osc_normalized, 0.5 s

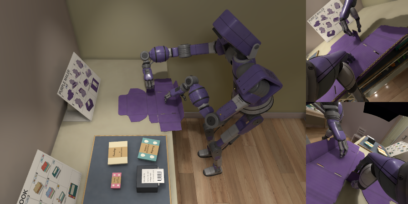R 555 -229 899, -13 14 -98, 5 99 13, 25, tips 15 27 125, 21 67 125, 4 66 126, -12 66 122. L 396 -105 861, -8 2 -100, -97 22 8, 96, tips 14 22 118, 21 -116 118, 4 -116 120, -13 -116 116. Base. Camera 717 965 2048, -10 -67 -74, -99 13 1

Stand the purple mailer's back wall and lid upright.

[0.007, 0.008, -0.001, -0.001, -0.001, 0.017, 0.69, 0.001, 0.019, -0.005, 0.000, -0.011, -0.002, 0.000, -0.005, -0.003, 0.000, 0.000, 0.000, 0.007, 0.002, -0.103, 0.000, 0.000, 0.000, -1.00, 0.007, -0.004, 0.003, 0.000, 0.000, 0.000, 0.002, -0.006, 0.001, 0.000, 0.000, 0.000, -0.002, 0.001, 0.000]
